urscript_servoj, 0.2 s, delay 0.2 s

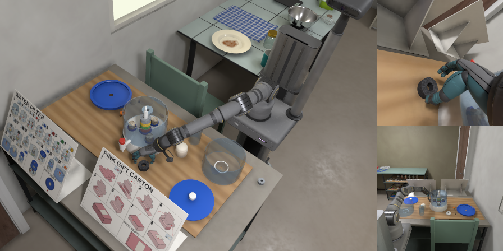R joints -3 68 -38 54 9 29 41, 671 -232 55, 7 -9 -99, 63 -76 12, 61, tips 12 3 105, 20 76 106, 6 76 106. Torso joints 488. Base. Camera 1317 350 1317, -57 -34 -75, -61 78 11
servoj([-0.0439, 1.1951, -0.6714, 0.9412, 0.1642, 0.5141, 0.7092])
rq_move(62)
set_thumb([0.012, 0.003, 0.105])
set_index([0.020, 0.076, 0.106])
set_middle([0.006, 0.076, 0.106])
set_torso([0.488])
set_base([0.000, 0.000, 0.0000])

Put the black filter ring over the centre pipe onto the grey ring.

servoj([-0.0412, 1.2585, -0.6728, 0.9280, 0.1685, 0.4728, 0.7415])
set_middle([0.006, 0.077, 0.106])
